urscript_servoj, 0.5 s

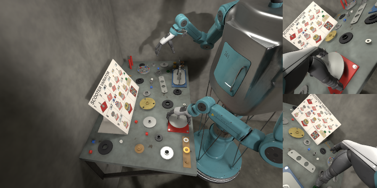R joints -6 36 29 139 44 -98 13, 342 -387 237, 0 0 -100, 100 -5 0, 96, tips 15 -12 123, 21 106 124, 4 106 125. L joints 14 26 -54 114 5 -64 32, 354 51 38, 3 -3 -100, -87 50 -4, 96, tips 15 9 124, 21 -111 120, 4 -109 124. Torso joints 429. Base. Camera 538 545 757, 2 -73 -69, -99 9 -12
servoj([-0.1112, 0.6301, 0.5009, 2.4181, 0.7618, -1.7077, 0.2231]) # right
rq_move(0) # right
set_thumb([0.015, -0.012, 0.123]) # right
set_index([0.021, 0.106, 0.124]) # right
set_middle([0.004, 0.106, 0.125]) # right
servoj([0.2392, 0.4519, -0.9367, 1.9846, 0.0912, -1.1108, 0.5517]) # left
rq_move(0) # left
set_thumb([0.015, 0.009, 0.124]) # left
set_index([0.021, -0.111, 0.120]) # left
set_middle([0.004, -0.109, 0.124]) # left
set_torso([0.429])
set_base([0.000, 0.000, 0.0000])

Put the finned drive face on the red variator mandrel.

servoj([-0.1104, 0.6304, 0.5000, 2.4175, 0.7614, -1.7076, 0.2232]) # right
servoj([0.2343, 0.4512, -0.9375, 1.9743, 0.0860, -1.0972, 0.5523]) # left
set_thumb([0.015, 0.010, 0.124]) # left
set_index([0.022, -0.113, 0.119]) # left
set_middle([0.004, -0.111, 0.123]) # left
set_base([0.000, 0.000, 0.0001])
